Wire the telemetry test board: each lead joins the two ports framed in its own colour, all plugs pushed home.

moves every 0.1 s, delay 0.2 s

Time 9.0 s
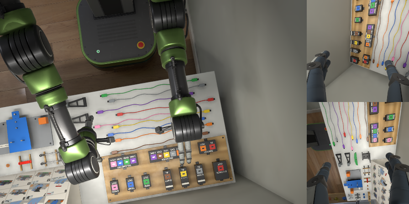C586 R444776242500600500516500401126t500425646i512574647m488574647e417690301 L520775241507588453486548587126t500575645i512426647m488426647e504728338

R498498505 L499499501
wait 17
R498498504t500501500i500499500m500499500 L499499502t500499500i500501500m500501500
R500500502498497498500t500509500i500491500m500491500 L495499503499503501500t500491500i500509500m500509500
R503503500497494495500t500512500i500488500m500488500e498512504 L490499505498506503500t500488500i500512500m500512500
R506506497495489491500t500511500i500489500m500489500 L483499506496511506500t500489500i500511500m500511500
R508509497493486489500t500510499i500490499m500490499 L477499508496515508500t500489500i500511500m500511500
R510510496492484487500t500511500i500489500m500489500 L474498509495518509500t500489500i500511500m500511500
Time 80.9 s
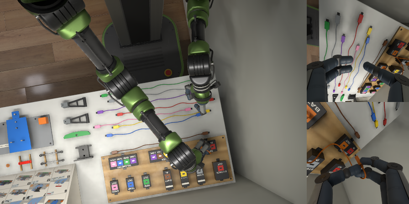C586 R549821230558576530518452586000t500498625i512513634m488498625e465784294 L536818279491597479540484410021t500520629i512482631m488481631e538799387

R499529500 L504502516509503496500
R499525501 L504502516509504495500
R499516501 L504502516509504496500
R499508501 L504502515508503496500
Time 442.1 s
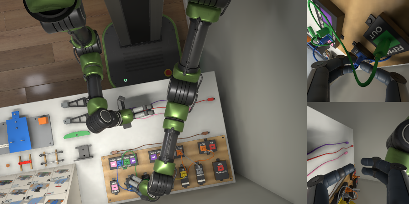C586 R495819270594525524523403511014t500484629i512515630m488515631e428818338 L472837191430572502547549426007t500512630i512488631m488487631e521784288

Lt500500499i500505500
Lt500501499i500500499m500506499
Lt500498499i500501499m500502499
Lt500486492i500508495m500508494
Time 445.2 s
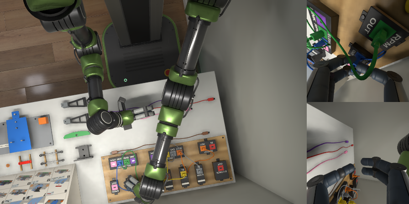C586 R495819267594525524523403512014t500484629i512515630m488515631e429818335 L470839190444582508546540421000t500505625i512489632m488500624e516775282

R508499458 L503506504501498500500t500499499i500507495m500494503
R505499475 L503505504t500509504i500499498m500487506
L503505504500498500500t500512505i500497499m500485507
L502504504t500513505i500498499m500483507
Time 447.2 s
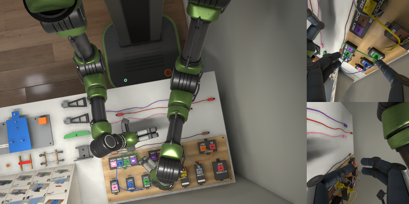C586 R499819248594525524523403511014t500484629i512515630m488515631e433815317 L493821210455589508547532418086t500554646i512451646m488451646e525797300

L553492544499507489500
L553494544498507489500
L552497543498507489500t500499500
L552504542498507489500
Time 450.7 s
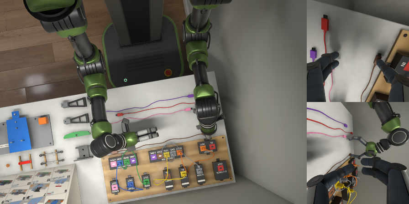C586 R499819248594525524523403511014t500484629i512515630m488515631e433815316 L547841258498600507533507406090t500554645i512448647m488447646e537817350

L498501510
L497501512
L496501516
L496501519
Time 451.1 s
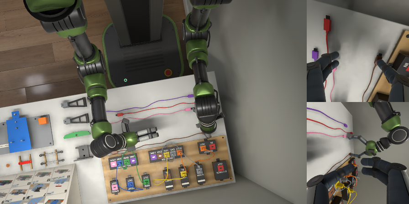C586 R499819248594525524523403511014t500484629i512515630m488515631e433815316 L547841260498600507533507406091t500555645i512448647m488447646e537818352

L496500521t500498500
L496498519
L498492512
L500487502t500495500i500504500m500505500
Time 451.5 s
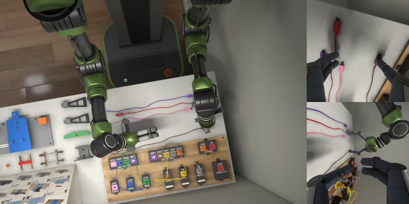C586 R499819248594525524523403511014t500484629i512515630m488515631e433815316 L546841265498600507533507406091t500555645i512448647m488447646e537818357

L502488494499500500500t500488496i500512495m500513495
L504493490t500487494
L505498489498500499500t500487489i500513489m500514489
L505499488497500499500t500487487i500513487m500513488
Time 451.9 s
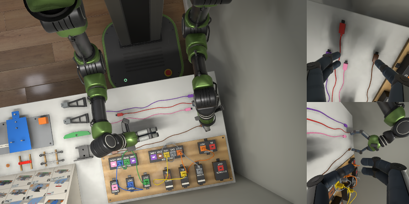C586 R499819248594525524523403511014t500484629i512515630m488515631e433815316 L546838266498600507533507406075t500547644i512455645m488455644e537818357

L505499488t500488490i500512490m500512490
L505500488497500499500t500489494i500511494m500510494
L505500488t500491498i500509498m500509498
L505500488497500499500i500506499m500506499
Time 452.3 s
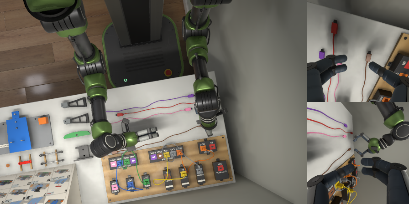C586 R499819248594525524523403511014t500484629i512515630m488515631e433815316 L548838262499600504533504406043t500531631i512470632m488471632e537818355

L505500489497500499500t500495500i500505500m500505500
L505500491i500502500m500502500
L503500494t500493496i500506498m500505498
Lt500497500i500503500m500503500
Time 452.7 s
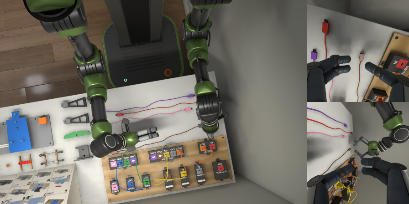C586 R499819248594525524523403511014t500484629i512515630m488515631e433815316 L549838257500600501533501406028t500523630i512478631m488478631e537818352

Lt500493497i500506498m500505498
Lt500501502i500501501m500501501
hold
hold
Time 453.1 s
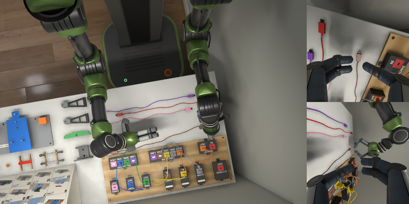C586 R499819248594525524523403511014t500484629i512515630m488515631e433815316 L550838256500600500533500406018t500517628i512483630m488482629e537818351

L500508500i500499500
L500517500499501500500
L500522499
L500521500
L500518500
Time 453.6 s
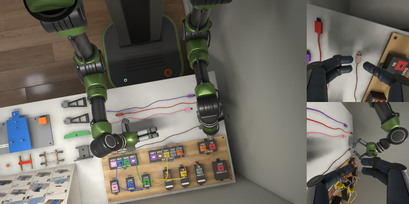C586 R499819248594525524523403511014t500484629i512515630m488515631e433815316 L550842256500600500532500405021t500520630i512482630m488482631e537818352

L500514500
L500509501
hold
hold
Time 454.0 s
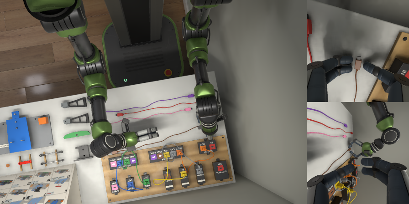C586 R499819248594525524523403511014t500484629i512515630m488515631e433815316 L550848255500600500532500405021t500519629i512482630m488482631e537818354

Lt500497501i500504500m500504500
Lt500496501i500505500m500505500
Lm500505500
Lt500496501i500505500m500505500
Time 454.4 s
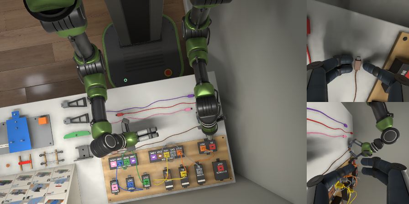C586 R499819248594525524523403511014t500484629i512515630m488515631e433815316 L550848255500600499532499405018t500518629i512483630m488483631e537818355

Lt500496501i500505500m500505500
Lt500501501i500505500m500505500
Lt500500499i500501499m500501499
Lt500498498i500501498m500502498
Lt500495497i500502497m500502497
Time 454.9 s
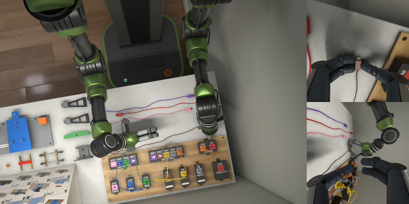C586 R499819248594525524523403511014t500484629i512515630m488515631e433815316 L550848255500600499532499405009t500514629i512488631m488488631e537818355

Li500502498
hold
Lt500496499i500503499m500503499
hold
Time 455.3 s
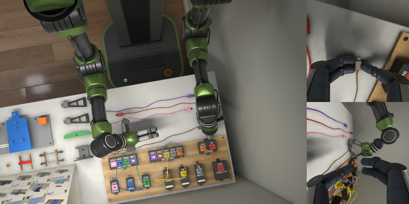C586 R499819248594525524523403511014t500484629i512515630m488515631e433815316 L550848255500600499532499405009t500514627i512488630m488488630e537818355

hold
L500499501t500494498i500505498m500505498
L500496501t500493496i500506497m500506497
L499488501
L499479501499500501500t500493496i500506497m500506497
L496470501496497502500t500493497
L493466500492494505500
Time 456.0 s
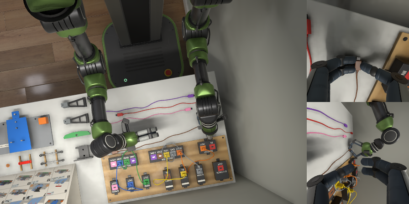C586 R499819248594525524523403511014t500484629i512515630m488515631e433815316 L550847255500600500532500405008t500513627i512488630m488488630e537818354

L489464499487491507500
L486465499485489509500
L485467499483489510500
L483469498483488510500
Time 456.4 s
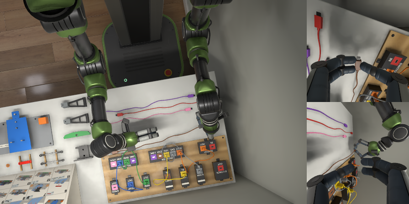C586 R499819248594525524523403511014t500484629i512515630m488515631e433815316 L548836255496600492537494407008t500513628i512488630m488488630e537818354

L479474497482488510500
L474479496482488510500
R501499500 L469484495482488510500
R504498500 L467487495483488510500
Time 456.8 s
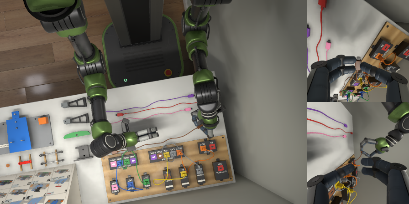C586 R499819248594525524523403511014t500484629i512515630m488515631e433815316 L543827254488596474549482415008t500513628i512488630m488488630e537818360

R514493497 L466488495483488510500
R526488494 L467489494483489510500
R535483491 L469489494484490509500
R537482490 L473491495486491508500
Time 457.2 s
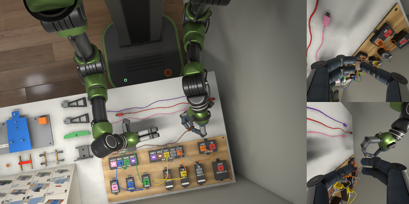C586 R500819248594525524523403511014t500484629i512515630m488515631e433815316 L532821251483585450565472429008t500513628i512488630m488488630e538817368

R527486493 L481494497490494506500
R515492497
hold
hold
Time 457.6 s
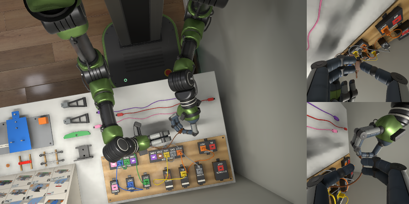C586 R512813244594525525523403512014t500484629i512515630m488515631e438813309 L522817248482574435575467442008t500513628i512488630m488488630e540817371

hold
L500499501
hold
R499500500
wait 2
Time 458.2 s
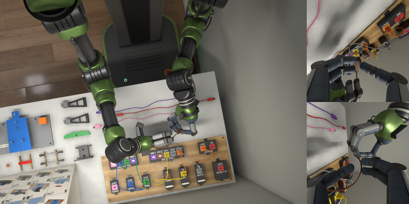C586 R513813244594525524523403511014t500484629i512515630m488515631e438812309 L521817248482572434576467443008t500513628i512488630m488488630e541817372

hold
R506501503501500501500
R514503505502501503500
R521505507503501504500
R523506507503501504500
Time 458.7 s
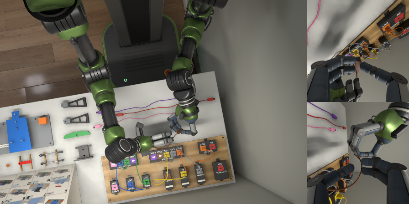C586 R513813244594525524523403511014t500484629i512515630m488515631e439812309 L521817248482572434576467443008t500513628i512488630m488488630e541817371

R521506507
R517505506
hold
hold
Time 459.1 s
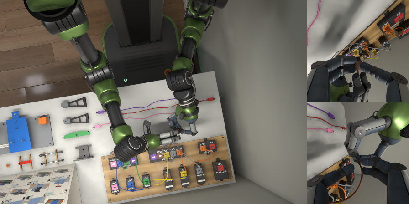C586 R521815246593528524527404508014t500484629i512515630m488515631e441812308 L522817248482572434576467443008t500513628i512488630m488488630e541817371

hold
Rt500504500i500496501m500496500
Rt500505500m500495500
Rt500505500i500496500m500495500
Rt500505500i500495500m500495500
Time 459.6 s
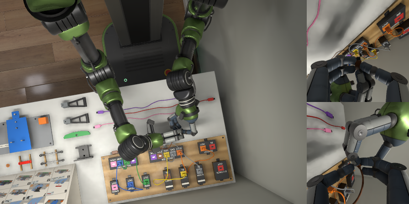C586 R523816247593529524528404508013t500484629i512514630m488514631e442812308 L522817248481572434576467443008t500513628i512488630m488488630e541817372

Rt500505500i500495500m500495500
Rt500501500i500495500m500495500
Rt500504497i500496498m500497498
R501500501t500514488i500489492m500491493
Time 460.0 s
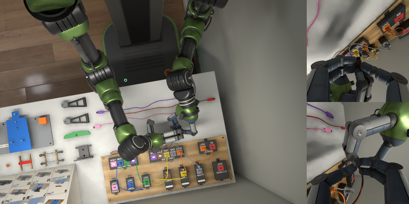C586 R523816247593529524528404508002t500490630i512510631m488508631e442812308 L522817248481572434576467443008t500513628i512488630m488488630e541817372

Rt500522480i500482487m500485488
Rt500523479i500480486m500484488 Lt500496498i500504498m500504498
Rt500519484i500480487m500490493
Rt500515490i500481489m500494497 Lt500494497i500505498m500505498
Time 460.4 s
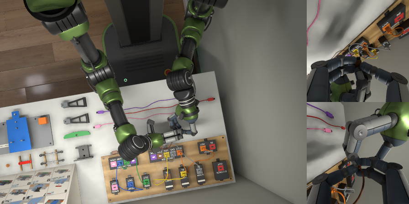C586 R523816247593529524528404508000t500493627i512510630m488501626e442812308 L522817248481572434576467443008t500513628i512488630m488488630e541817372

Rt500513492i500482489m500496498 Lt500493496
Rt500515489i500480487m500494496 Lt500492495i500506497m500506497
Rt500518486i500478485m500492494
Rt500520484i500476483m500490492
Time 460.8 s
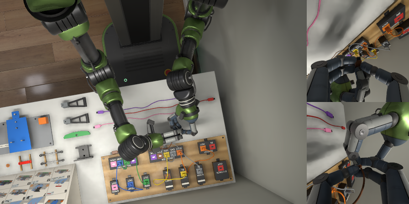C586 R523816247593529524527404508000t500494626i512511631m488499626e442812308 L522817248481572434576467443008t500514628i512488630m488489630e541817372

Rt500519484i500476482
Rt500520484i500475482m500489492 Lt500496498i500503499m500503499
L499500500500500499500t500500501i500501500m500501500
L500501500500504497500t500502500i500498500m500498500
L501502500499510495500t500503500i500497500m500497500
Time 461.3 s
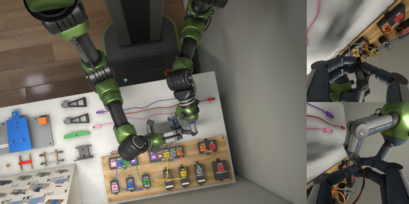C586 R523816247593529524527404508000t500495626i512511631m488498625e442812308 L522817248481572434576467443009t500514628i512488630m488489630e541817372

Rt500520485i500474481 L502504501498516493500i500497500m500497500
Rt500519486i500475481m500491493 L503504501498519492500
Rt500516489i500477483m500493495 L504503501498520491500
Rt500512493i500479486m500495497 L504502501498520491500
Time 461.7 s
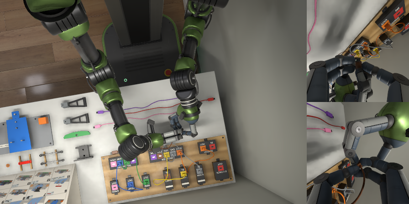C586 R523816247593529524527404508000t500495627i512511631m488498626e442812308 L522818248478573436566463435014t500517629i512486630m488486630e540817373

Rt500509496i500482488m500498499 L504502501498520491500i500499500m500498500
Rt500507497i500483489m500499499 L504502501498518492500i500498500
L503501500498514494500t500501501i500498501
L502500500498508496500
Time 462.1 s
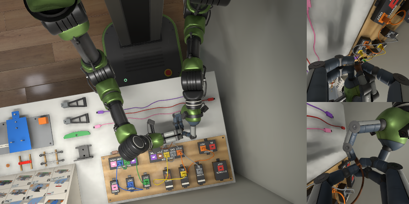C586 R523816247593529524528404508000t500494628i512511632m488499627e442812308 L523819248471575440545456422015t500517629i512485630m488485630e538816376

hold
hold
Lt500495500i500505500m500505500
hold
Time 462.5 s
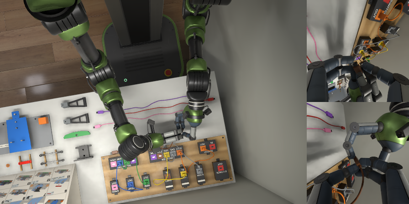C586 R523816247593529524528404508000t500494628i512511632m488499627e442812308 L524819248468575442535452419017t500518629i512483631m488484630e537816376

L499500501t500495500i500505500
Rt500508496i500483488m500497498 Lt500499500i500501500m500499500
Lt500496497i500503498m500503498
Lt500491493i500506496m500507496
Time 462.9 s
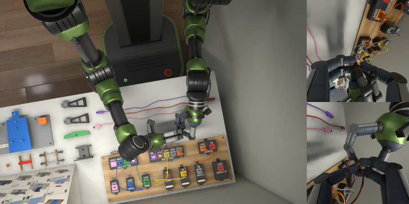C586 R523816247593529524528404508000t500494628i512511632m488499627e442812308 L524820248469575442535452419009t500513630i512488631m488487631e537816376

Lt500493495i500505497m500506497
Lt500493496i500505498m500507497
Rt500511494i500481485m500495496 Lt500492496m500508497
Rt500508497i500483487m500497498 Lt500491495i500505498m500509496
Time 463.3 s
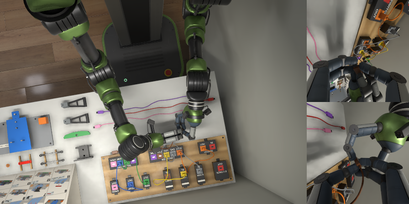C586 R523816247593529524527404508000t500494628i512511632m488499627e442812308 L524820248469575442535452419004t500511627i512491628m488488629e537816376

hold
Rt500509496i500481486m500496497 Lt500490494i500505497m500510495
Rt500508496i500485489 Lt500489493i500506497m500511494
Rt500503499i500494497m500499499 Lm500512494
Rt500499500i500501500m500501500 Lt500490494i500504498
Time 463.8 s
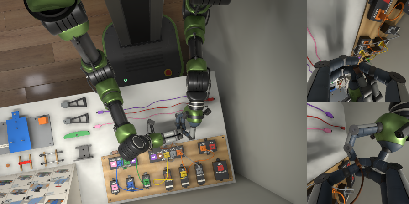C586 R523816247593529524527404508000t500494629i512511632m488500628e442812308 L524820248468575442535452419002t500510627i512493628m488488630e537816376

Rt500497500i500502500m500502500 Lt500492495i500501499m500510495
Rt500496500i500503500m500503500 Lt500493497i500499501m500510496
Rt500495500i500504500m500505500 Lt500494498m500509496
Rt500493500i500506499m500511501 Lt500495498i500499501
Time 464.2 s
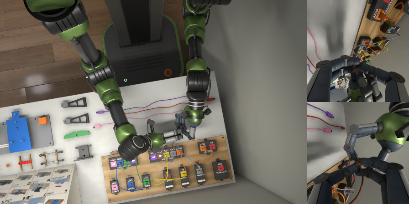C586 R523816247593529524528404508000t500493629i512512632m488501628e442812308 L524820248468575442535452419000t500509627i512496627m488488630e537816376

Ri500503499m500511502 Lt500496498i500499500m500509495
Ri500499499m500509502 Lt500498499i500498501m500508496
Rm500505502 Lt500499500i500497501m500507496
hold
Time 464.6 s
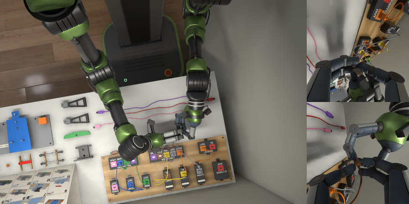C586 R523816247593529524528404508010t500486629i512517631m488509629e442812308 L524820248469575442535452419001t500509628i512494628m488487631e537816376

Rt500499501
Lm500508495
Lt500497498i500501499
Lt500496498
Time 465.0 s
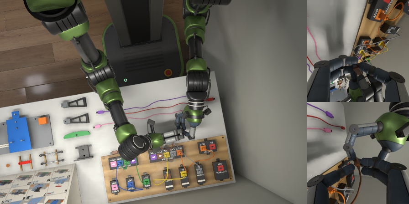C586 R523816247593529524528404508012t500485629i512515631m488514630e442812308 L524820248469575442535452419004t500510629i512492629m488488631e537816376

Li500502499m500508496
Lt500495497i500502499
Lm500509495
Lt500494497i500502499
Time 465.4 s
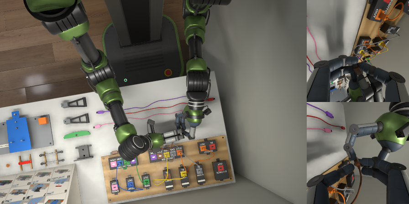C586 R523816247593529524528404508013t500484630i512514631m488514630e442812308 L524820248469575442535452419003t500511629i512492629m488488630e537816376

R499499501502502498500
R498500502505505495500
R498502502508507492500
R498503503510508490500
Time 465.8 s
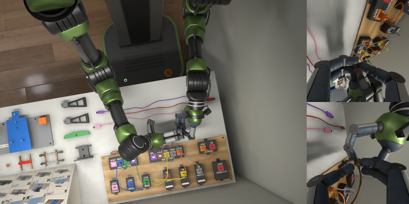C586 R523816247593528524527404507013t500484630i512514631m488514630e442812309 L524820248469575442535452419003t500510628i512493629m488488630e537816376

R498502502509507491500 Lt500496498i500501500
R498501502506505494500
hold
L500499501
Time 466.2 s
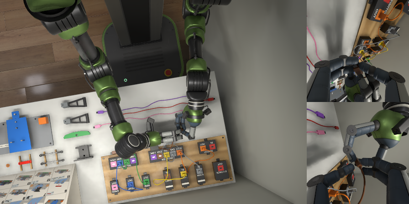C586 R523816247597517518518402495013t500484630i512514631m488514630e439814312 L524820248469575442535452419003t500510628i512493629m488488630e537816376

Rt500505500i500495500m500495500 Lm500508496
Lt500496499
Rt500505500i500495500m500495500
Rt500506500i500500499m500495500
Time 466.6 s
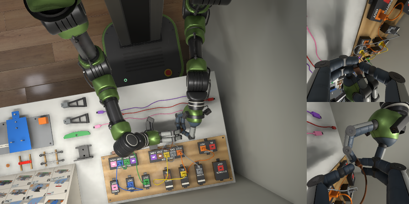C586 R523816247598514517515401492012t500485630i512514631m488513631e439814313 L524820248469575442535452419003t500510629i512493629m488488630e537816376

Rt500505500i500501500m500495500 Lt500497498i500499500m500507496
Rt500501500i500499500m500500499
Rt500508493i500490495m500494496 Lt500498499m500506497
Rt500516485i500483490m500488491
